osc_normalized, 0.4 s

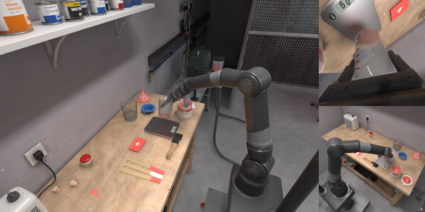R 622 -216 186, 65 14 -75, 21 91 35, 94. Camera 244 702 876, 35 -74 -58, -91 -40 -3

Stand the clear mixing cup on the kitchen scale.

[0.172, 0.174, -0.371, -0.479, -0.036, 0.121, -0.65]
